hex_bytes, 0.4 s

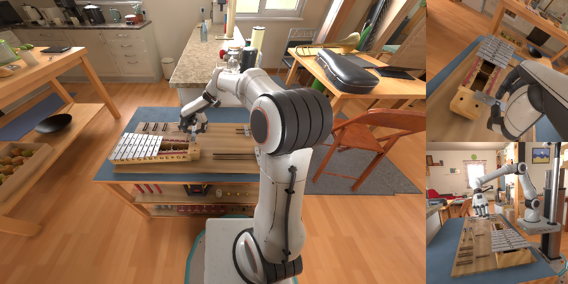R -99 513 520, 0 99 -16, -100 0 5, 6, tips 24 47 155, 25 84 156, 9 64 89, -14 60 80, -31 60 72. Base. Head 0 48. Camera 1349, 0 74 67, 100 0 0

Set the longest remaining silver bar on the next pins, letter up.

A0FC197EF80A8087FFFFF800800800800800800800800800800800800800800800800800800800800
